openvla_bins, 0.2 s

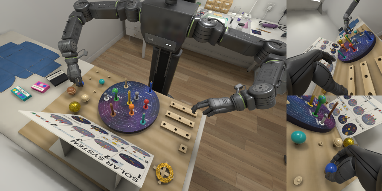R -365 -77 797, -6 61 79, 28 77 -58, 26, tips 14 20 105, 18 58 106, 3 58 106, -9 34 55, -18 33 50. L 248 69 572, -38 57 73, 92 24 30, 74, tips 13 4 104, 20 -82 105, 5 -83 105, -9 -34 56, -18 -33 49. Base. Camera 1488, 6 -61 -79

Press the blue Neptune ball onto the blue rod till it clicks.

128 128 128 128 128 128 33 128 130 128 128 127 128 128 127 128 128 128 128 128 128 128 128 128 128 128 128 128 234 128 128 128 128 128 128 128 128 128 128 128 128 128 128 128 128 128 128
